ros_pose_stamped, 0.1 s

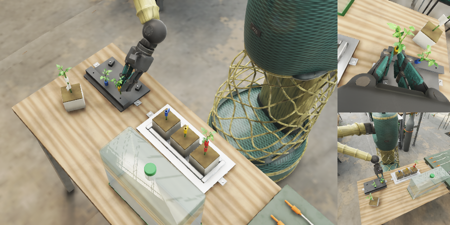R 695 -101 86, 66 17 -73, 24 -97 0, 13. Camera 973 753 1248, -26 -48 -84, -87 48 -1
pose: {position: {x: 0.6946, y: -0.1012, z: 0.0863}, orientation: {x: -0.923, y: -0.113, z: -0.365, w: 0.046}}
gripper: {position: 0.0130}

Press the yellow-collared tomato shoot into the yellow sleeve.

pose: {position: {x: 0.6782, y: -0.0924, z: 0.1160}, orientation: {x: -0.922, y: -0.121, z: -0.365, w: 0.050}}
gripper: {position: 0.0127}
